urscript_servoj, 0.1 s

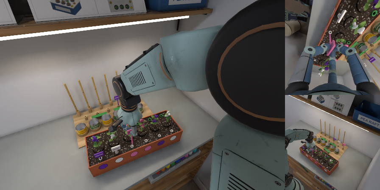R joints -7 4 121 -3 46 14, 390 41 1083, 8 -2 -100, 99 -9 8, 3, tips 0 -15 146, 6 3 146, -5 3 146. Torso joints 310. Base. Camera 45 169 1574, 68 -37 -63, -48 -88 0
servoj([-0.1208, 0.0619, 2.1078, -0.0486, 0.8087, 0.2406])
rq_move(250)
set_thumb([0.000, -0.015, 0.146])
set_index([0.006, 0.003, 0.146])
set_middle([-0.005, 0.003, 0.146])
set_torso([0.310])
set_base([0.000, 0.000, 0.0000])

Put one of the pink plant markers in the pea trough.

servoj([-0.1329, 0.0858, 2.1299, -0.0589, 0.7591, 0.2641])
rq_move(255)
set_thumb([0.000, -0.006, 0.142])
set_index([-0.004, -0.003, 0.140])
set_middle([0.005, -0.003, 0.139])
set_base([0.000, 0.000, -0.0001])
